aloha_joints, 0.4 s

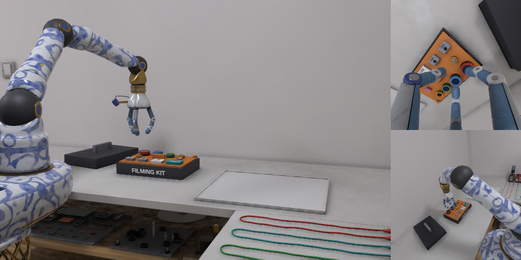R joints -17 44 -44 84 32 65 -42, 577 -102 156, 0 0 -100, 99 17 0, 43, tips 0 -30 146, 26 14 147, -26 15 147. Torso joints 527. Base. Camera -861 -835 401, 93 33 -15, 33 -94 -1
[-0.292, 0.762, -0.769, 1.460, 0.554, 1.143, -0.739, 0.30, 0.000, -0.030, 0.146, 0.026, 0.014, 0.147, -0.026, 0.015, 0.147, 0.527, 0.000, 0.000, 0.000]

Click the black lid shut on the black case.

[-0.359, 0.811, -0.670, 1.308, 0.509, 1.196, -0.952, 0.31, 0.000, -0.030, 0.146, 0.026, 0.014, 0.147, -0.026, 0.015, 0.147, 0.527, 0.000, 0.000, 0.000]
